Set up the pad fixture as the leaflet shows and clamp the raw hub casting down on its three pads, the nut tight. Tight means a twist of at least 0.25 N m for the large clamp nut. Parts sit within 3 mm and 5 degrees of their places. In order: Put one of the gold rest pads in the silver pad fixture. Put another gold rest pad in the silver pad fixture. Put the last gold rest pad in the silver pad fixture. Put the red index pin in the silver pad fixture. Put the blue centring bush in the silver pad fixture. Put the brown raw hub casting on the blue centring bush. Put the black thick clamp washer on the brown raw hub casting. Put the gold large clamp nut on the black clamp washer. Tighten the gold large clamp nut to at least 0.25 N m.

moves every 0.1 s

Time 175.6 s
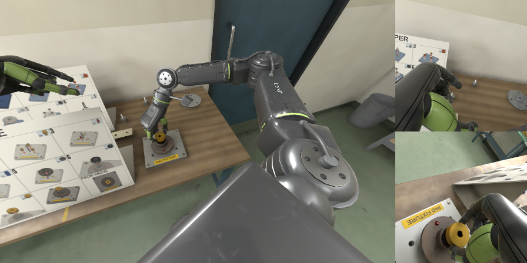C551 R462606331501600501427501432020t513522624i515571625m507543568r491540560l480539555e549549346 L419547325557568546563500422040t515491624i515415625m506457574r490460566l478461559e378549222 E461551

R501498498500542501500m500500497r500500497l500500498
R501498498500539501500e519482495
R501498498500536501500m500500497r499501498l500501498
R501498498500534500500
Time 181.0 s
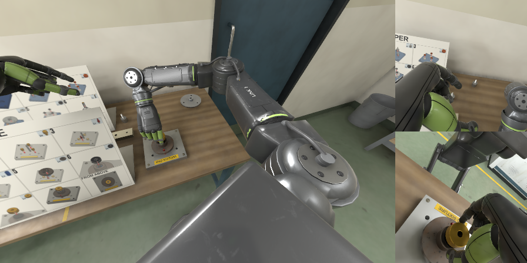C551 R462606330500600500532500405030t515516624i515578625m507544574r490541566l479539559e523552345 L419547325557568546563500422040t515491624i515415625m506457574r490460566l478461559e378549222 E461551

Rt500501500i500499500
R501498500500501500500t500505500i500495500
R500498500500503500500
R500498499501504500500t500505500i500495500
R501499499501504500500t500504500i500495500
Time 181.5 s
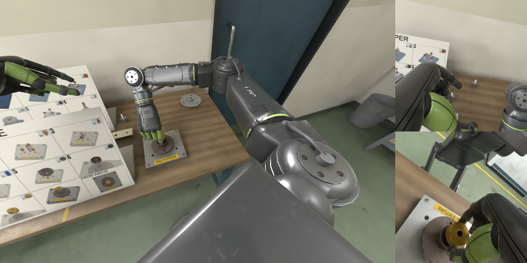C551 R462606331500600500529500404024t515520624i515574626m507544574r490541566l479539559e524552345 L419547325557568546563500422040t515491624i515415625m506457574r490460566l478461559e378549222 E461551

R501499499500505501500t500504500i500495500
R501499499500509501500t500502499i500497499
R501499499500524500500t501507498i501492498m500500499r500500499l500500499e520499504
R501499499500541500500t502513497i501487497m500500497r500500497l501500497
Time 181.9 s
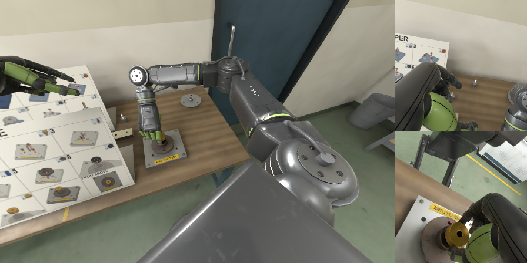C551 R462606331500600501510501400022t514521624i515572625m507544574r490541566l479539559e529552346 L419547325557568546563500422040t515491624i515415625m506457574r490460566l478461559e378549222 E461551

R502499499500549500500t503515497i502486497e543498504
R502499499500550501500m500500497r500500497
R501499499500550501500m500500497r499500497l500500498e542493498
R501498499500549501500i501487497m500500497l500500498
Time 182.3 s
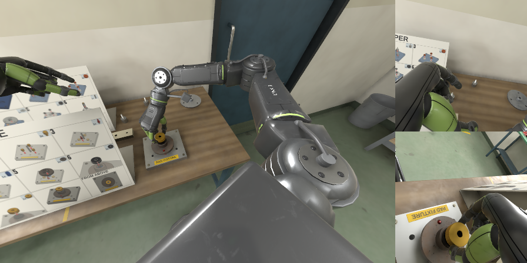C551 R462606331500600501440501420020t513522624i516571625m507544570r490540562l479540556e547551347 L419547325557568546563500422040t515491624i515415625m506457574r490460566l478461559e378550221 E461551

R501498498500545501500m500500497r500500497l500500498
R501498498499541501500t504514497m500500497r500501497l500501498e523484495
R501498498499538500500
R501498497500535500500m500500497r500501497l500501498
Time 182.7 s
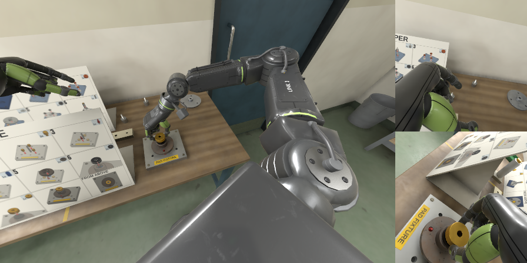C551 R462607331500600500404500471020t513522624i515571625m507544566r490541558l478540553e558545345 L419547325557568546563500422040t515491624i515415625m506457574r490460566l478461559e378550222 E461551

R501499497501533500500e502484497
R501499497500533500500
R501498497500534500500t505513498m500501498r500501499l500501499
R501499497500535500500
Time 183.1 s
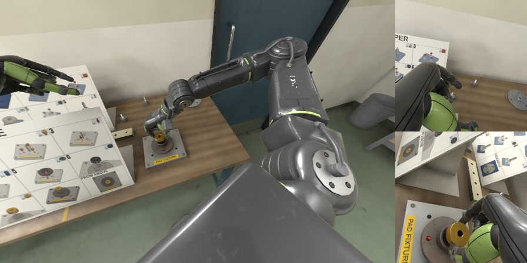C551 R462606331500600500402500521020t514523624i515572625m507544564r490542557l478541552e558540344 L419547325557568546563500422040t515491624i515415625m506457574r490460566l478461559e378549222 E461551

R500499498501539500500e477497504
R500499498501545499500
R500499498501549499500
R500499498501550500500e448497502
